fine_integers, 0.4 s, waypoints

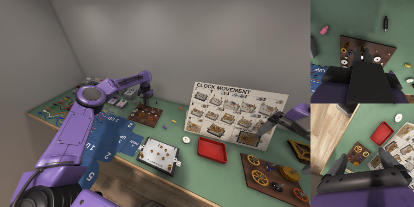R 370 -246 273, 0 0 -100, 69 72 0, 94. L 657 288 50, 0 0 -100, 0 -100 0, 11. Base. Head 20 40. Camera 130 29 547, 72 26 -65, 34 -94 0
36999,-24593,27347,11704,29142,3,9400,65684,28849,4996,31378,-31,-32,1111,0,0,0,3459,7048

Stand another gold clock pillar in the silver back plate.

36989,-24611,27347,11704,29141,6,9400,65073,28297,10566,31382,-22,-24,11,16,0,-2,3459,7047
